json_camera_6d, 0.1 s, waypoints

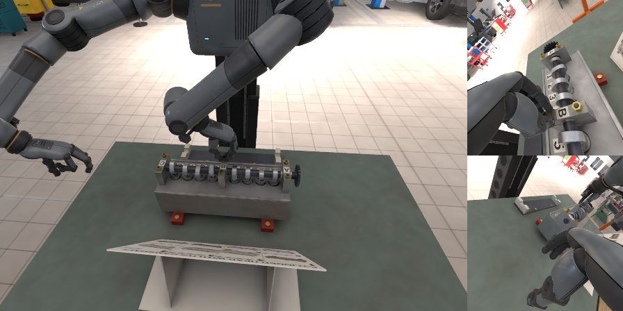R -495 43 717, 2 73 69, 97 -18 17, 72, tips 17 2 124, 28 91 125, 6 91 125, -13 40 67. L -31 5 732, 2 72 69, -98 15 -13, 5, tips 18 -36 123, 24 -57 123, 6 -58 124, -13 -42 57. Base. Camera 704, -2 -72 -69
{"right": {"position": [-0.495, 0.043, 0.717], "rotation": [-0.248, -0.662, 0.707, 0.969, -0.184, 0.168], "gripper": 0.072, "thumb": [0.017, 0.002, 0.124], "index": [0.028, 0.091, 0.125], "middle": [0.006, 0.091, 0.125], "ring": [-0.013, 0.040, 0.067]}, "left": {"position": [-0.031, 0.005, 0.732], "rotation": [0.197, 0.678, -0.708, -0.980, 0.148, -0.130], "gripper": 0.005, "thumb": [0.018, -0.036, 0.123], "index": [0.024, -0.057, 0.123], "middle": [0.006, -0.058, 0.124], "ring": [-0.013, -0.042, 0.057]}, "base": [0.000, 0.000, 0.000]}

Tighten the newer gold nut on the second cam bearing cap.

{"right": {"position": [-0.495, 0.043, 0.717], "rotation": [-0.241, -0.663, 0.708, 0.970, -0.177, 0.165], "gripper": 0.072, "thumb": [0.017, 0.003, 0.124], "index": [0.028, 0.091, 0.125], "middle": [0.006, 0.091, 0.125], "ring": [-0.013, 0.040, 0.066]}, "left": {"position": [-0.033, 0.003, 0.733], "rotation": [-0.629, 0.550, -0.549, -0.777, -0.423, 0.466], "gripper": 0.000, "thumb": [0.015, -0.045, 0.120], "index": [0.024, -0.054, 0.123], "middle": [0.006, -0.052, 0.122], "ring": [-0.013, -0.043, 0.056]}, "base": [0.000, 0.000, 0.000]}
